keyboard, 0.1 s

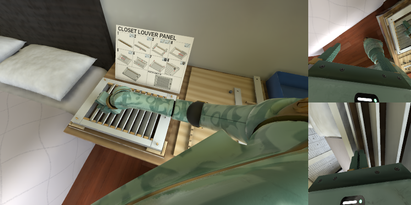R -266 551 343, -71 67 22, 64 74 -20, 4. L -522 146 33, 0 100 0, 88 0 47, 110. Base. Head -28 56. Camera 1394, 0 83 56, 100 0 0

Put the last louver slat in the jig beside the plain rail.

R> a3 f3 z10
